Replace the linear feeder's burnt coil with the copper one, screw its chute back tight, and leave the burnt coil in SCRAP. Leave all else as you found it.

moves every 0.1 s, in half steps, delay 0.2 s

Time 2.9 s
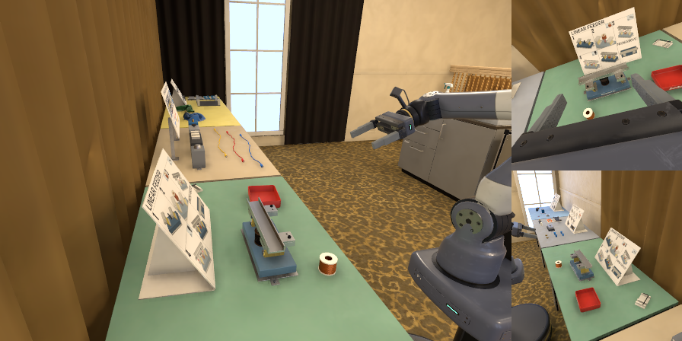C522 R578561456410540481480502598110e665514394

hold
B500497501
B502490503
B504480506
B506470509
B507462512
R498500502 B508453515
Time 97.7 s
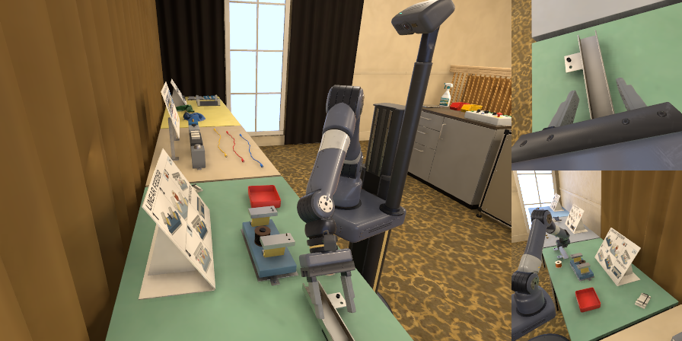C522 R545630368514578438405493470065e565534466

R466452588523462548500
R466458590525462548500
R466464592527460546500
R464470594529460544500
R462476596529460542500
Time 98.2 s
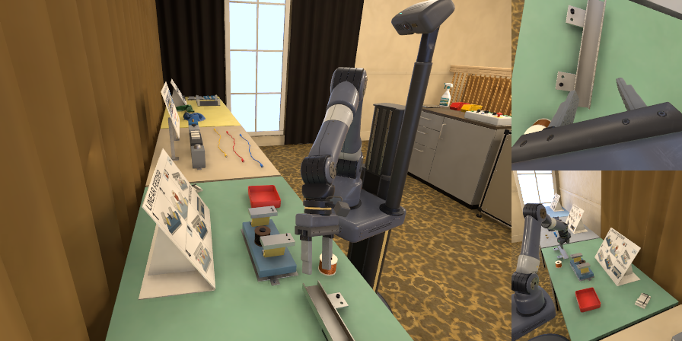C522 R537618389496590456429467438065e571523480

R459478600529460544500
R459484598529460542500
R459490598531460542500
R462498596531462540500
R462506594531462540500
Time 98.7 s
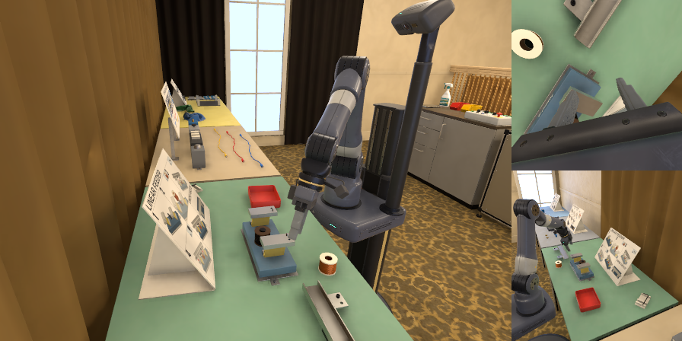C522 R527612414472592474473466410065e576515494

R462514596533460540500
R467516582532466534500
R474514562524474526500
R483510541515484517500
R495504520
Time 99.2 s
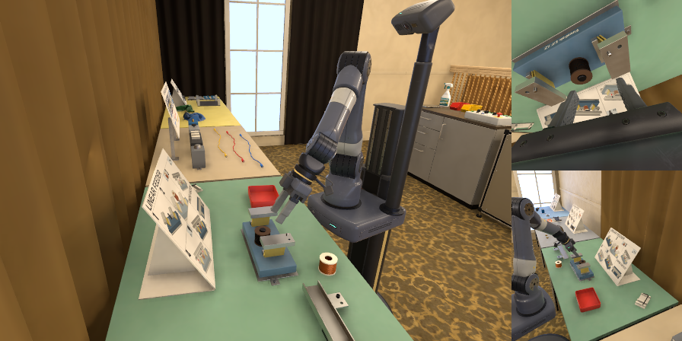C522 R516614438447583485516492402065e580512504

R500500506502500502500
hold
hold
hold
R492510499500500500497
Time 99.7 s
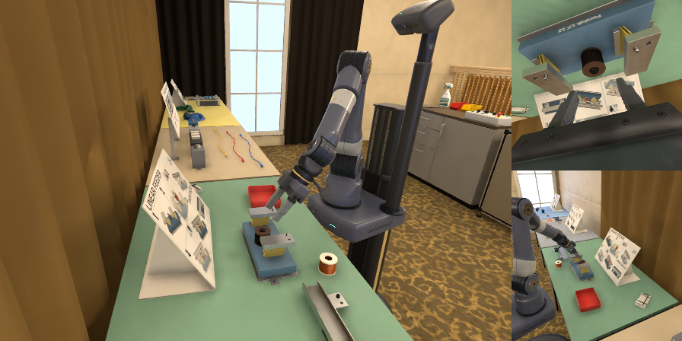C522 R514615443442580486523500403065e581512505

R484522499500500500497
R476534496
R472540496
R476544496500498500500
R484544499
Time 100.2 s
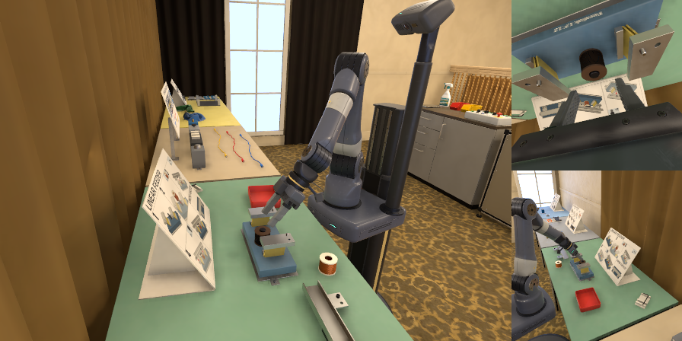C522 R510621442442580486523500403062e578513501

R492542501
R496538502
R500530502
R500520502
R500508500
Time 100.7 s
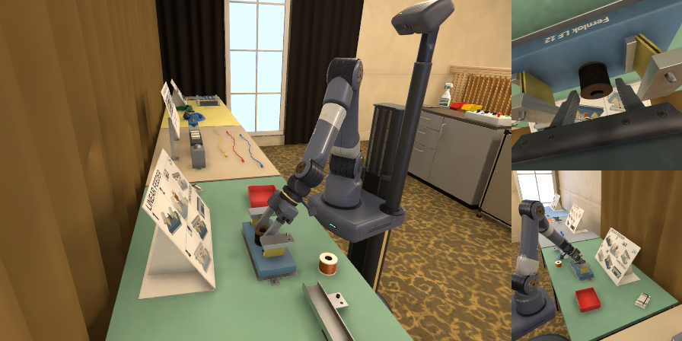C522 R507632442442580486524500403062e570517492

hold
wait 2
R500500502500500500460
R500500502500500500460
R500498502500500500460
R500498502500500500460
